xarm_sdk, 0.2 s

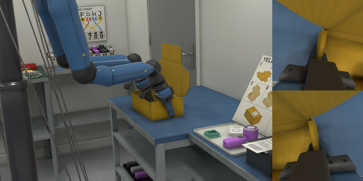R 526 -133 24, 34 0 -94, 0 -100 1, 13. L 525 96 24, 34 1 -94, 1 -100 0, 14. Base. Camera -186 -1658 534, 33 91 -23, 93 -35 -6
right.set_servo_cartesian([525.7, -133.4, 23.9, 179.7, -20.2, 0.1])
right.set_gripper_position(120)
left.set_servo_cartesian([525.1, 96.2, 24.0, -179.9, -19.6, 0.7])
left.set_gripper_position(126)
base.move(0.0, 0.0, 0.0)

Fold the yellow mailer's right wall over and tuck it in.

right.set_servo_cartesian([529.2, -131.2, 6.7, 180.4, -20.3, -0.2])
right.set_gripper_position(239)
left.set_servo_cartesian([528.0, 95.4, 15.6, -180.0, -20.1, 0.7])
left.set_gripper_position(234)
base.move(-0.1, 0.0, 0.0)
